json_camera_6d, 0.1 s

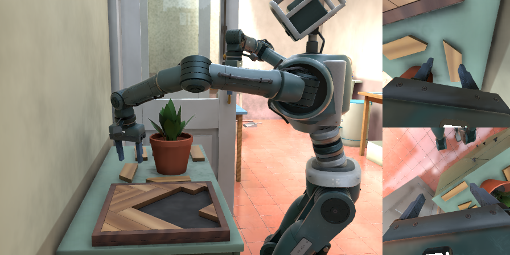R 170 -151 1495, 0 98 20, -33 19 -93, 110. L -205 104 1250, 6 93 37, -93 -8 35, 61. Base. Camera 433, 0 -98 -20
{"right": {"position": [0.170, -0.151, 1.495], "rotation": [0.945, 0.068, -0.321, -0.328, 0.188, -0.926], "gripper": 0.110}, "left": {"position": [-0.205, 0.104, 1.250], "rotation": [-0.352, 0.368, -0.861, -0.934, -0.080, 0.348], "gripper": 0.061}, "base": [0.000, 0.000, 0.000]}

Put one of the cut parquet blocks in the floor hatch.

{"right": {"position": [0.170, -0.151, 1.494], "rotation": [0.945, 0.067, -0.320, -0.327, 0.188, -0.926], "gripper": 0.110}, "left": {"position": [-0.221, 0.115, 1.266], "rotation": [-0.103, 0.396, -0.912, -0.995, -0.033, 0.098], "gripper": 0.061}, "base": [0.000, 0.000, 0.000]}
